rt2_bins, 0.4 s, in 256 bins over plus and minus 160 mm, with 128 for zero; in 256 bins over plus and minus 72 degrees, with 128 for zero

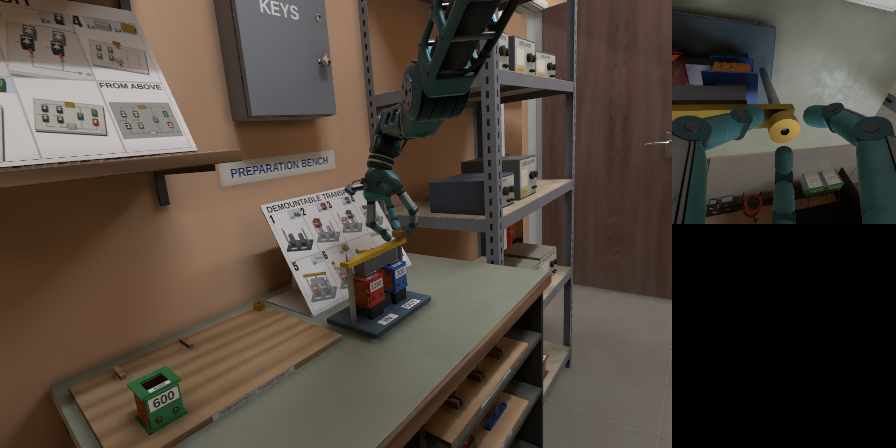R 480 -380 998, -12 -25 -96, -44 -85 28, 42, tips 0 -29 153, 25 15 152, -25 15 153. Base. Camera 30 383 1203, 63 -75 -20, -78 -62 -11

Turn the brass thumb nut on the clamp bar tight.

0 128 128 128 128 128 219 182 128 128 128 128 128 128 128 128 128 128 128 128
